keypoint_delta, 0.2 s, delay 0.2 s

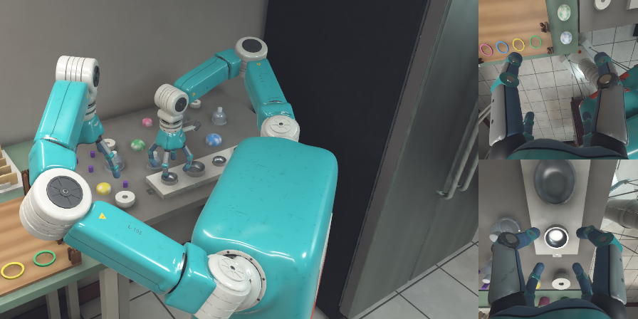R -108 947 1316, 0 100 0, -13 0 -99, 75, tips 0 -44 123, 44 0 123, 0 44 123, -44 0 123. L -261 723 979, 0 100 0, 27 0 96, 126, tips 0 73 123, 73 0 123, 0 -73 123, -73 0 123. Base. Camera 1023, 5 57 82, 100 -10 0

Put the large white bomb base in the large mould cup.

R429508438499499505498499496t500500500i500500500m500500500r500500500 L500500500 B500500500
